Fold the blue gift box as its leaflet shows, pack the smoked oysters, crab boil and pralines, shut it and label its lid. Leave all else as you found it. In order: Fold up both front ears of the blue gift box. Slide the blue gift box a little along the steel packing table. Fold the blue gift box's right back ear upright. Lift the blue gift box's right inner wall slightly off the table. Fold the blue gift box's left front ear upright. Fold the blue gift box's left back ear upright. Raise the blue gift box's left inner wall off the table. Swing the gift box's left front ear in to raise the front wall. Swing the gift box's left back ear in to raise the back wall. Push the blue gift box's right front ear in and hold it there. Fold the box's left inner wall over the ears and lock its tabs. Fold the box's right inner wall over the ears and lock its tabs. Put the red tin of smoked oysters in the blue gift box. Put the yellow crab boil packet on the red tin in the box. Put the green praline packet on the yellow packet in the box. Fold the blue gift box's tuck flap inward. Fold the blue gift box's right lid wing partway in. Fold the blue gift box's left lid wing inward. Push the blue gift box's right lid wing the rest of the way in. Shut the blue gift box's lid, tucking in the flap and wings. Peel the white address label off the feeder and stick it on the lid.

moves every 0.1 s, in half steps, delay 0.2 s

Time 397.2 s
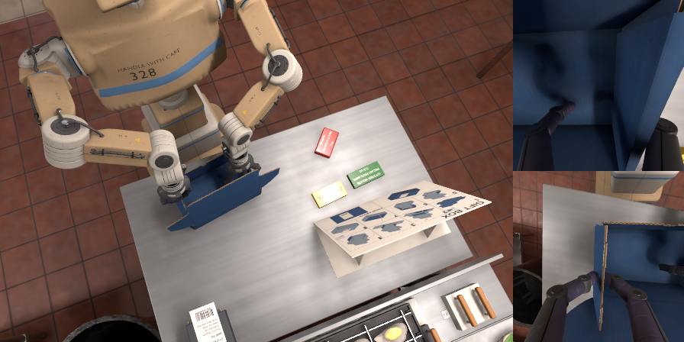C572 R445781324493600496587508549000t500492646i500508647e400691333 L494812346508597477587504548070t500543646i500456647e521717394

R476482488507500487500t500487500i500514500
R473476485510500484500t500475500i500521500e435486481 Li500487501
R463468481513500478500t500475499
R452462477517500473500t500488500
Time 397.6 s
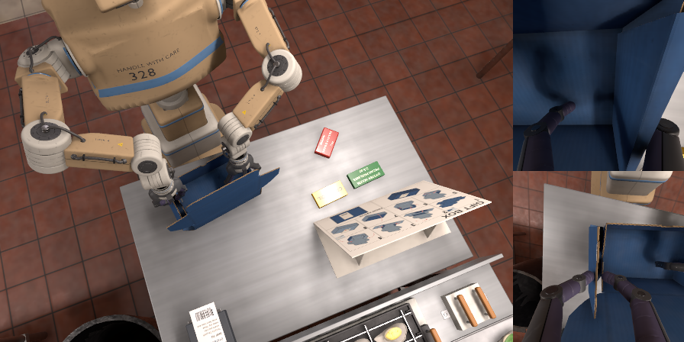C572 R441777322502600501587498549026t500477646i500520647e388689329 L494812346509597477587504548070t500543646i500457647e521717394

R446470469517500469500t500501500
R445488465518500465500
R447506465520500466500
R447514465520500468500t500502500
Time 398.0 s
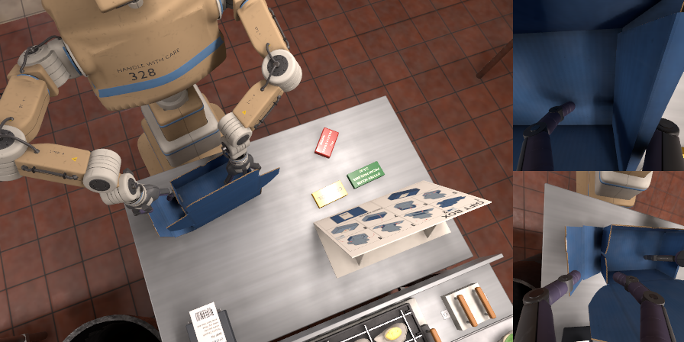C572 R431771316523596513584473547046t500467646i500530647e364690325 L494812346509597477587503548070t500543646i500457646e521717394

R447518463518500467500
R449520463518500467500
R454528467518500465500
R464536471518500465500
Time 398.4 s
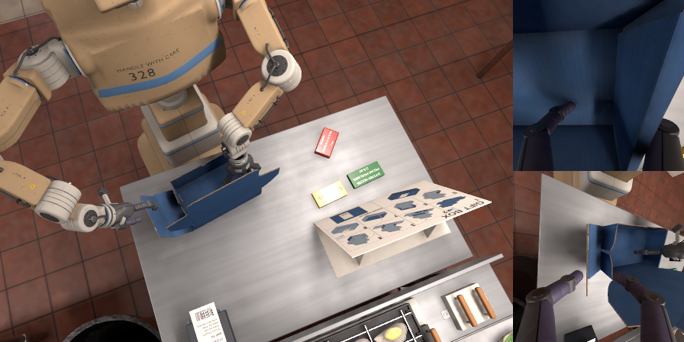C572 R421775308545586525575448542045t500469646i500530647e346700325 L494812346509597477587503548070t500543646i500457646e521717394

R475548476518500465500
R484556482518500467500
R487564485520502468500
R489564485518502467500
